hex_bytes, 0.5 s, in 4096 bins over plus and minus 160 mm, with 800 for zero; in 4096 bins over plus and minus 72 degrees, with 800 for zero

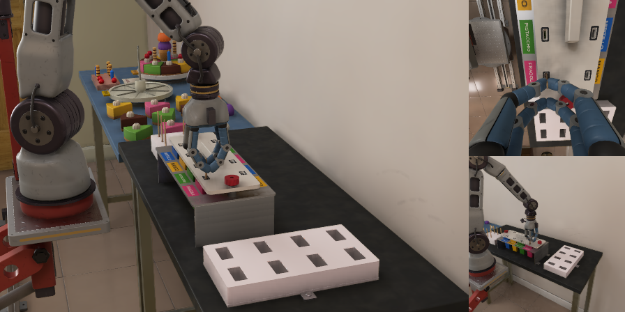R -63 537 1405, 1 100 2, 95 -2 30, 0, tips 18 -5 146, 18 7 146, -18 4 146, -18 -6 145. Camera 698, 0 35 94, 100 1 0

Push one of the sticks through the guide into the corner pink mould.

80A800820800800800FFF8006D48BA8009B29238009A2922800656911
